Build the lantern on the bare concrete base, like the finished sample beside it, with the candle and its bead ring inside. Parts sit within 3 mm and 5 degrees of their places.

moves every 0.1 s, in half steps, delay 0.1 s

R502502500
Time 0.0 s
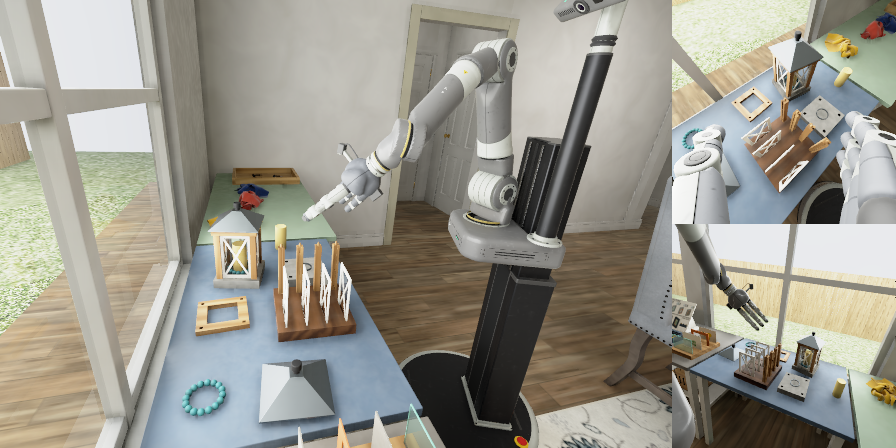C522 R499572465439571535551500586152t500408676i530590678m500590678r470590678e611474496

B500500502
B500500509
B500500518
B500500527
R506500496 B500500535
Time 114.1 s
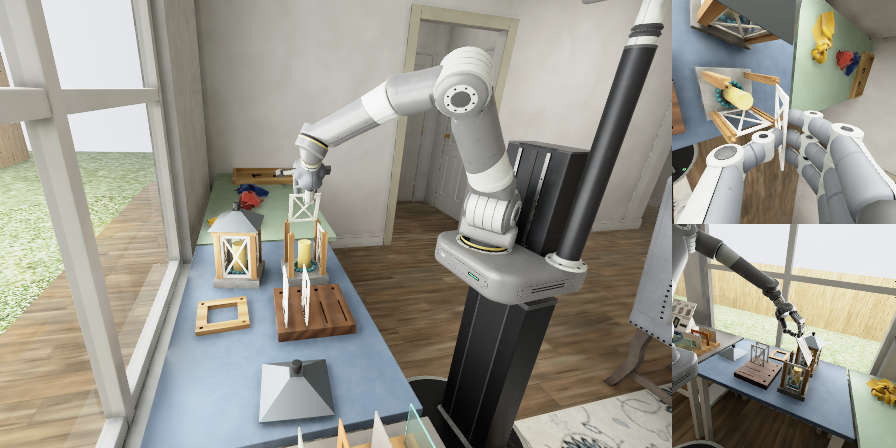C522 R479581522489573567480432571000t500488676i530511678m500511678r470510678e563492422

R509502504500498504500
R515502507497494507500
R510492522483496503500
R498478539469500495500e491468591
R491474553464500492500e473484591
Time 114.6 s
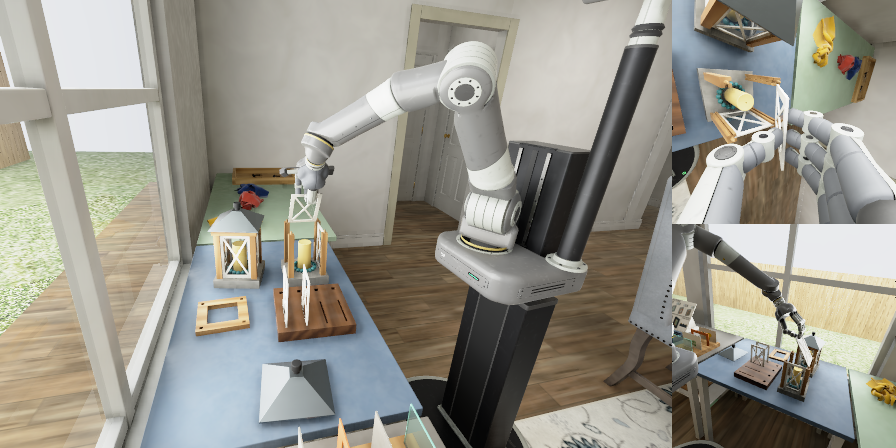C522 R481581524485576563480435574000t500488676i530511678m500511678r470510678e565488428

R489476552464500492500e459502578
R489480548464500492500e445518572
R488486550464498492500e437530570
R489494552467498491500e438534577
R490500550468500492500e444536584
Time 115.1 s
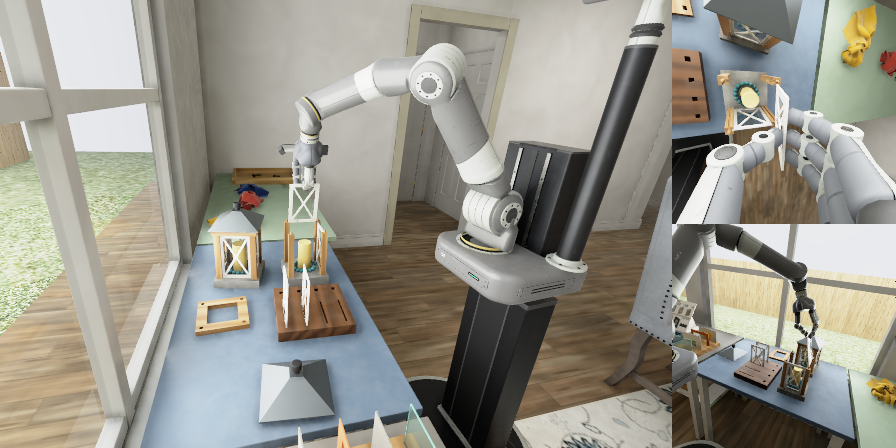C522 R477575537493594534476465591000t500488676i530511678m500511678r470510678e555488449

R495506540474500495500
R498510528481500498500
R500508513489500499500
R503504503
hold
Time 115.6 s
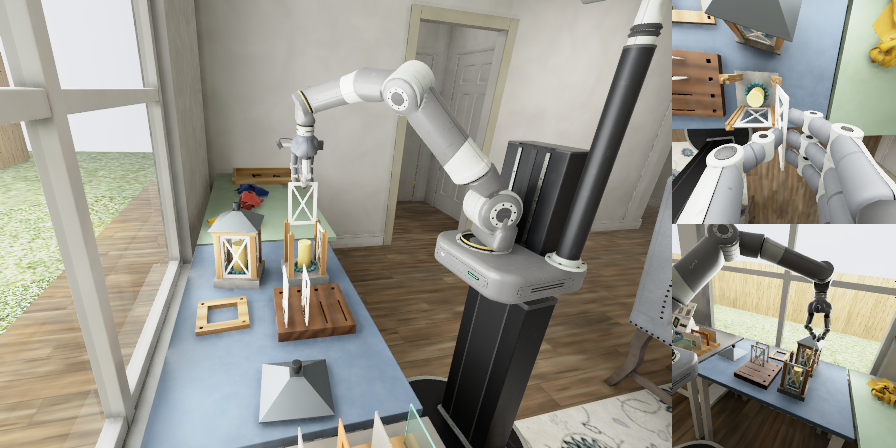C522 R475577547498599513475487596000t500488676i530511678m500511678r470510678e546495466

hold
hold
hold
hold
R506500501
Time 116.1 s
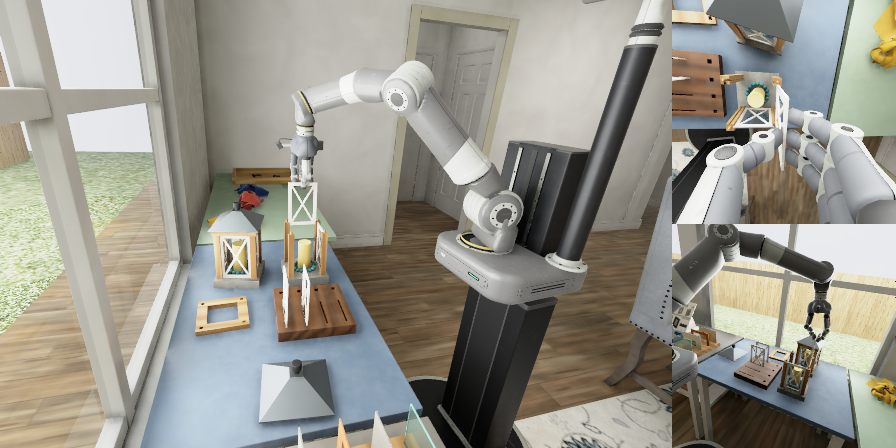C522 R475577546498599513475486596000t500488676i530511678m500511678r470510678e546495466

hold
hold
hold
hold
R502520501
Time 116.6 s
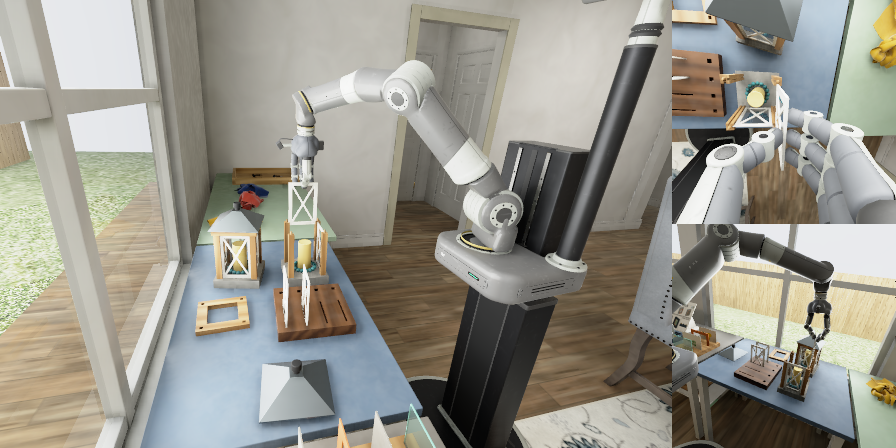C522 R475577546497599513475486596000t500488676i530511678m500511678r470510678e546494466

R500542500
R500560500498498499500
R503570499
R504576500
R503578499
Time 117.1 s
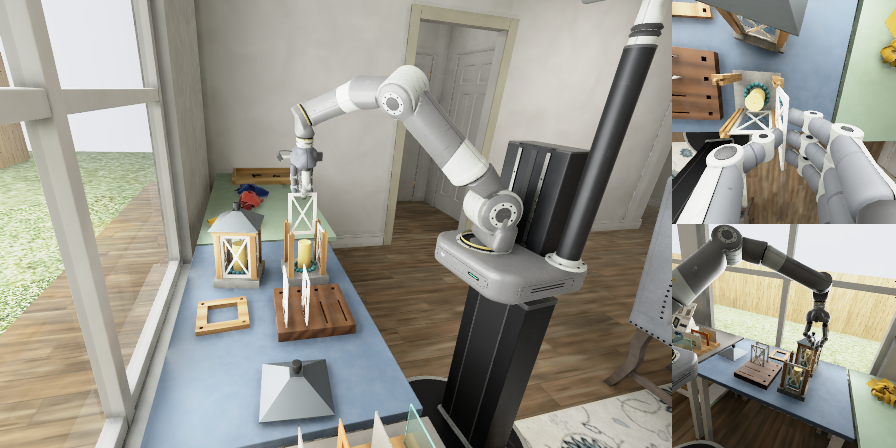C522 R475589547498599512474488596000t500488676i530511678m500511678r470510678e542498467

R503578499
R503576499
R503568499
R503558499
R504540500
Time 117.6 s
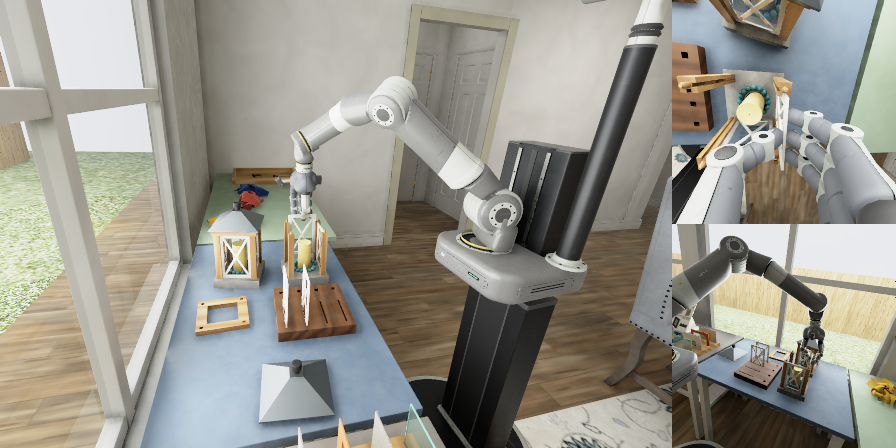C522 R475610547498599512474488596000t500488676i530511678m500511678r470510678e537504468

R504522500
R503510499
hold
hold
R503500499t500501500i500499500m500500499r500501500
R503496499t500501500i500499500m500499500r500500501
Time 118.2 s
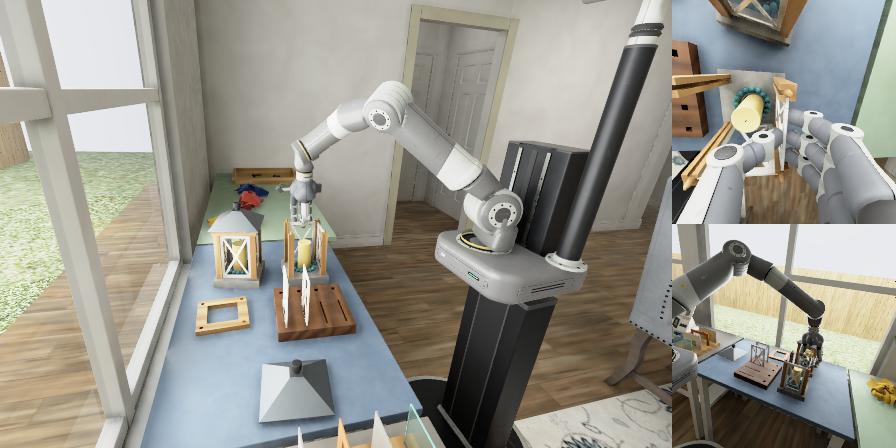C522 R475616547498599513474487596000t500488676i530511678m500511678r470510678e535506469

R503476499t500498500i500501500m500501500r500501500
R503456497501498503500t500497500i500503500m500502500r500502500
R507446479503488508500t500496500i500504500m500504500r500503499
R510452460502478514500t500492500i500508500m500508500r500508500e547448469
R511470439503472517500t500490500i500509500m500509500r500510500
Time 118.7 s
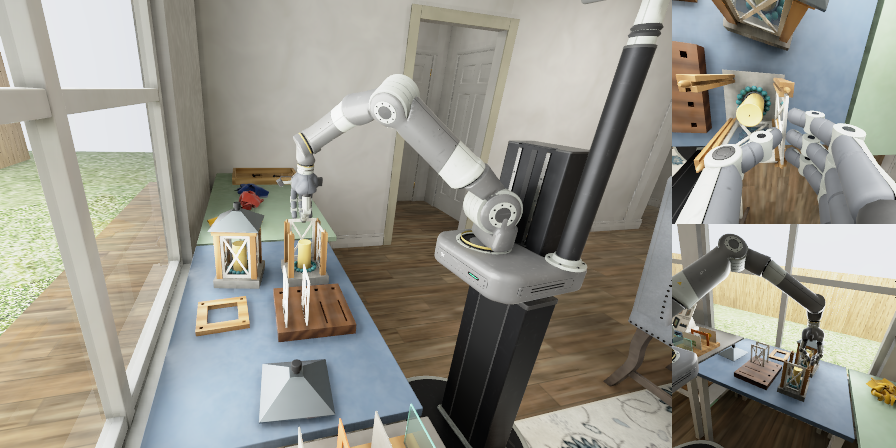C522 R475608545495599513470486594005t500485676i530514678m500513678r470513679e540500467

R514492427506468516500r500508500
R514500423507466514500
R513500424506464511500
R513500429506464507500
R512502431505464503500
